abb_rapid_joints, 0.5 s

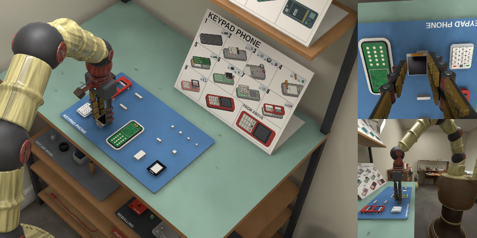R joints -29 31 28 80 1 41 27, 585 316 57, 0 1 -100, -3 100 1, 35. Torso joints 259. Camera -155 -689 1502, 48 44 -76, 70 -71 3
MoveAbsJ [-29.4,31.0,27.7,80.2,0.6,40.6,27.5], vmax, fine, tool0;
g_MoveTo 35.4;
Set_torso [258.6];

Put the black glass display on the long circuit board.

MoveAbsJ [-22.4,31.8,27.6,79.5,0.0,41.1,20.4], vmax, fine, tool0;
g_MoveTo 31.6;
